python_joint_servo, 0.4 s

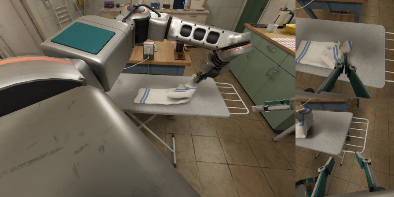R joints 82 11 -80 53 -98 67 -54, 740 26 1009, 22 61 -77, 94 -34 0, 72. L joints 102 32 -106 89 -144 116 58, 646 317 1038, 23 43 -87, 68 -71 -17, 3. Torso joints 339. Camera 92 63 1430, 46 55 -69, 77 -64 0
right.servo_j([1.426, 0.197, -1.404, 0.926, -1.702, 1.173, -0.938])
right.gripper.move(0.072)
left.servo_j([1.778, 0.559, -1.845, 1.551, -2.522, 2.030, 1.018])
left.gripper.move(0.003)
torso.move(0.339)

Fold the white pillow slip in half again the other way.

right.servo_j([1.427, 0.198, -1.404, 0.926, -1.702, 1.173, -0.938])
left.servo_j([1.656, 0.354, -1.866, 1.273, -2.526, 1.975, 0.996])
left.gripper.move(0.000)
